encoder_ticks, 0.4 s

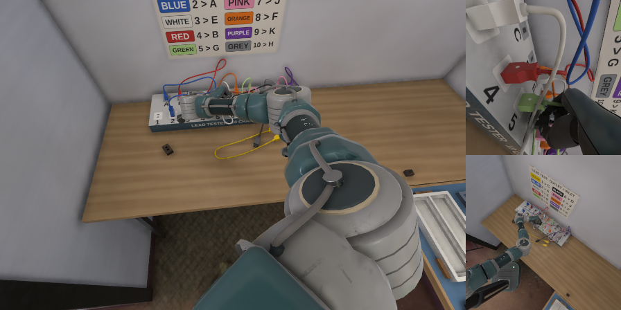R joints 51 45 -74 66 10 -89 62, 552 -484 73, -39 -60 -70, 75 -65 14, 0, tips 11 47 121, 14 73 126, 7 46 63, -10 43 56, -22 42 51. Torso joints 789. Base. Head -45 57. Camera 99 -50 697, 38 -38 -84, -71 -71 0
2626,2560,1210,2794,2166,1034,2752,0,11,47,121,14,73,126,7,46,63,-10,43,56,-22,42,51,789,0,0,2048,1538,2700

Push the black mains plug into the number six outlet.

2639,2565,1188,2795,2181,1037,2759,0,16,41,121,17,53,122,7,45,69,-10,42,60,-21,40,56,788,0,0,2048,1538,2700
